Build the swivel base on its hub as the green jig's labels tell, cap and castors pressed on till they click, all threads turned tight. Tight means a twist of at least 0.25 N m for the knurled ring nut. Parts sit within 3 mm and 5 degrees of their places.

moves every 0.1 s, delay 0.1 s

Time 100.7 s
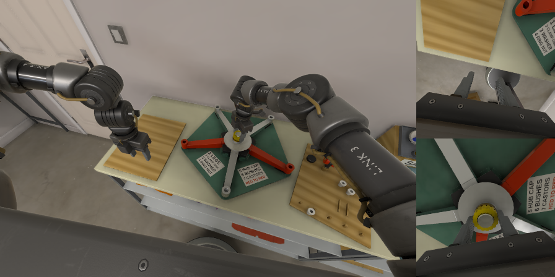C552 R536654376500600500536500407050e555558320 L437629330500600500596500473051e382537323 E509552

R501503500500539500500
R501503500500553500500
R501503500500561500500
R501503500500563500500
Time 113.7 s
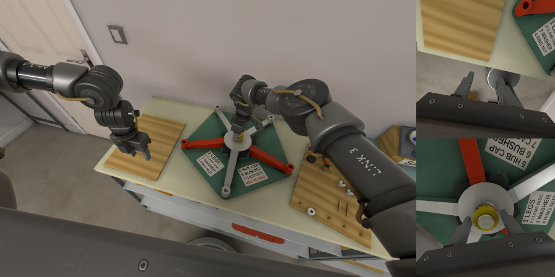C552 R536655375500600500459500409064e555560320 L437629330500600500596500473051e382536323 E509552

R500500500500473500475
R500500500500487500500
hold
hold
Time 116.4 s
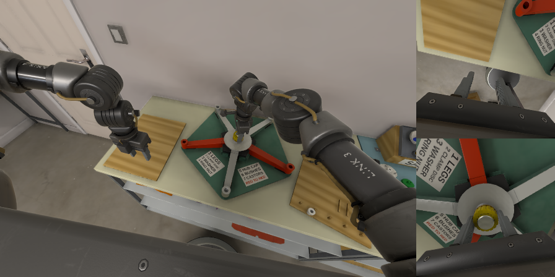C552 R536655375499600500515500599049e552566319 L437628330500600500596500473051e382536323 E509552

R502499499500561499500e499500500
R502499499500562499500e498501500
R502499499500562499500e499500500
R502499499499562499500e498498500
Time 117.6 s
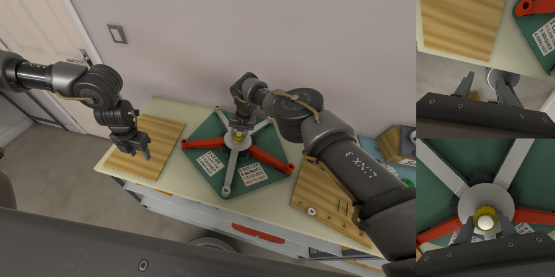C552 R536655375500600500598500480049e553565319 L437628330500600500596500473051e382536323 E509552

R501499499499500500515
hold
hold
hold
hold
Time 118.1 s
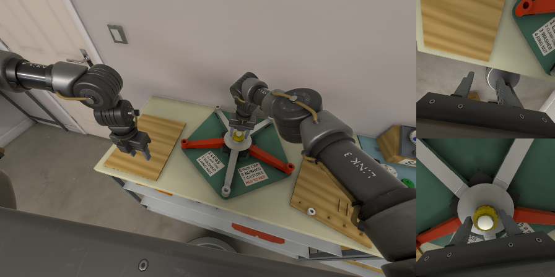C552 R537655376500600500598500480064e552565319 L437628330500600500596500473051e382536323 E509552

hold
R500500499500494500500
R500500499500485500500
R500500500500471500500
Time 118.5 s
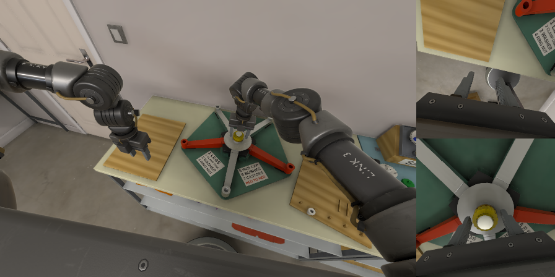C552 R537655375500600500599500484064e552565319 L437628330500600500596500473051e382536323 E509552

R500500500500456500500
R500500500500445500500
R500499499500440500500
R500500499500439500500e504492501
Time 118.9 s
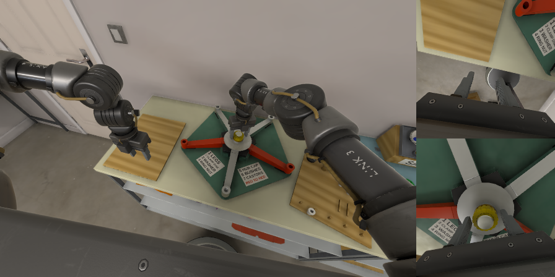C552 R536655375500600500591500541064e554561320 L437628330500600500596500473051e382536323 E509552

R501500500500439500500e501495501
R500500500500439500500e500499500
R500500500500439500500e501500500
R500500500500439500500e501501500
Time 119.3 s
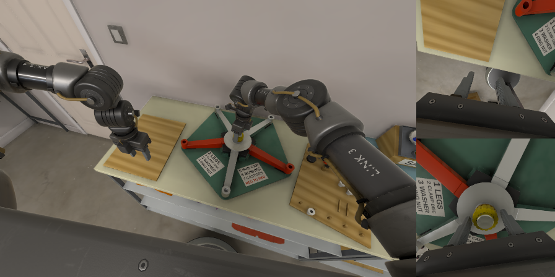C552 R536655375500600500535500594064e555560320 L437629330500600500596500473051e382536323 E509552

R501500500500439500500e501501500
R500500499500439500500e501501500
R500500499500439500500
R500500500499439500500e498499499
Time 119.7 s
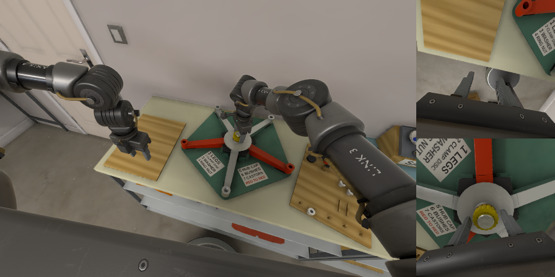C552 R537655375500600500458500591064e555560320 L437628330500600500596500473051e382536323 E509552

R500499500500438500500e499500501
R499500500500439500500e499502500
R501500500500439500500e501501499
R501500500499439500500e498501499
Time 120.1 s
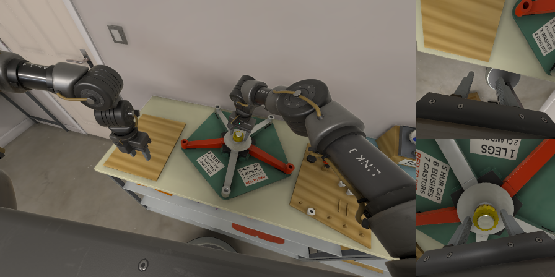C552 R536655375500600500406500533064e555561320 L437629330500600500596500473051e382537323 E509552

R500499500500439500500e500500501
R500499500500438500500e501499500
R500500499500439500500e501499501
R500500500499439500500e499500499
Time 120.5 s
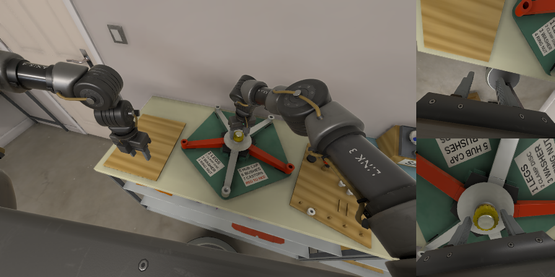C552 R537655375500600500410500456064e555560320 L437628330500600500596500473051e382536323 E509552

R500500500500439501500e501499501
R500500500500446501500e502500500
R501499500500457500500
R500501499500472500475
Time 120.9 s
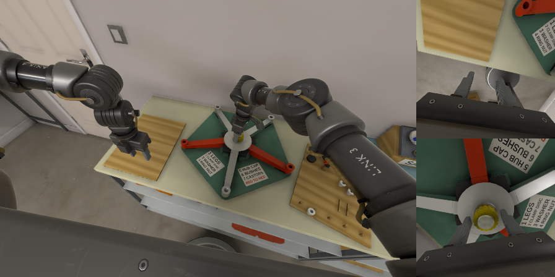C552 R537655375500600500463500407064e555560320 L437629330500600500596500473051e382537323 E509552

Re500501501
R500500500500496500500
R500500500
hold
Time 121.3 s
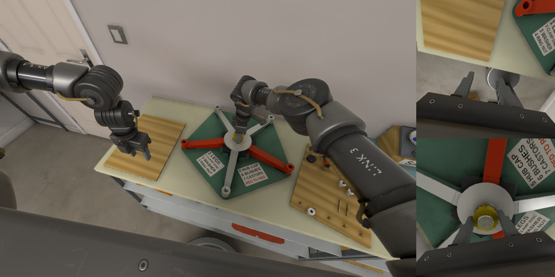C552 R537655375500600500480500402050e555560320 L437629330500600500596500473051e382536323 E509552

hold
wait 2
R500500500500510500500
R500500500500522500500
R500500500500539500500
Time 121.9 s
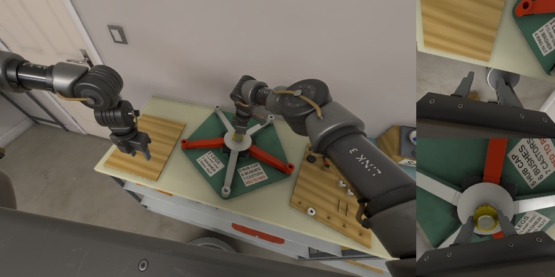C552 R536655375500600500474500404049e555561320 L437628330500600500596500473051e382536323 E509552

R500500500500551500500
R500500500500559500500
R500500500500560500500e491510498
R500500500500561500500e494506498
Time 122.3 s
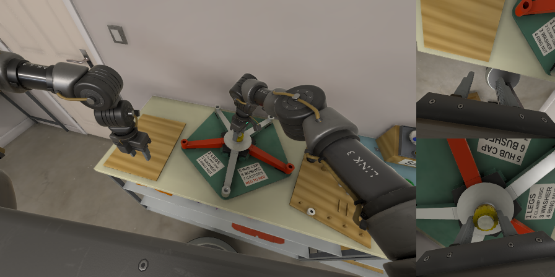C552 R536655375500600500420500440049e552565319 L437628330500600500596500473051e382536323 E509552

R501500500500561500500e496504499
R501500500500561500500e498502499
R501500500500561500500e499501500
R501500500500561500500e501499501
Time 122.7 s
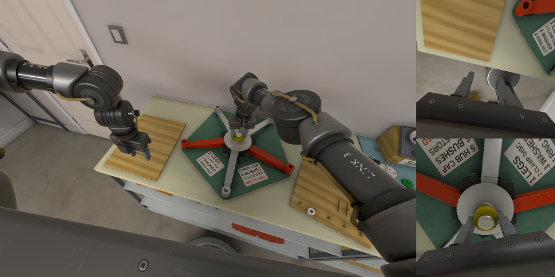C552 R536655375500600500401500515049e552566319 L437629330500600500596500473051e382536323 E509552

R501500500500561500500e500500501
R501500500500561500500e501499501
R501500500500561500500e499501500
R502500500500561500500e500500501
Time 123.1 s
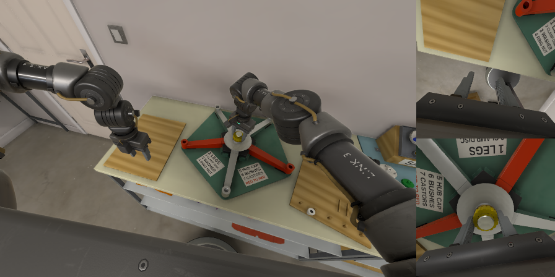C552 R536655375500600500441500581049e552566319 L437629330500600500596500473051e382536323 E509552

R502500500500561500500e501500500
R502500500500562500500e502499500
R502500500500562500500e500500501
R502500499500561500500e501500500
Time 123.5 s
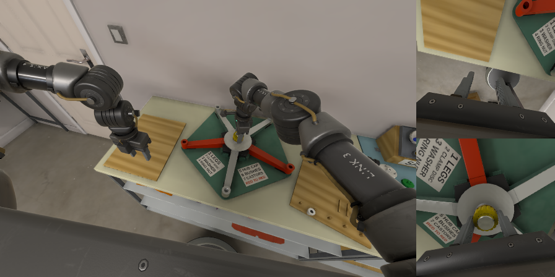C552 R536655375500600500516500599049e552566319 L437629330500600500596500473051e382536323 E509552

R502500499500561500500e500501500
R502500499500562500500e501501500
R502500499500561500500e502500501
R502500499500562500500e502499502
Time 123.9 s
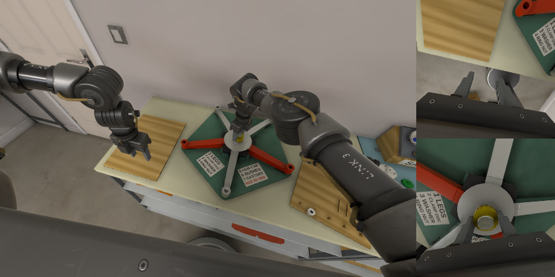C552 R536656375500600500581500558049e551566318 L437629329500600500596500473051e382536323 E509552

R501500499500560500500e502499500
R501500499500549500500e501499501
R501500499500536500500e501500500
R501500499500520500500
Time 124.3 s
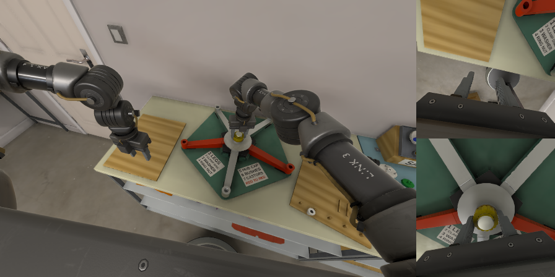C552 R536655375500600500600500492049e551566318 L437629330500600500596500473051e382536323 E509552

hold
hold
hold
R501500499499503500519
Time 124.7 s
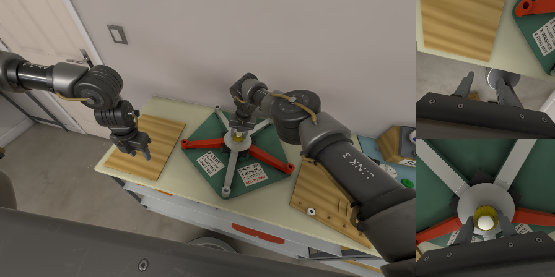C552 R536655375500600500598500482049e551566319 L437629330500600500596500473051e382536323 E509552

Re500498499
hold
R500499499
R500491499
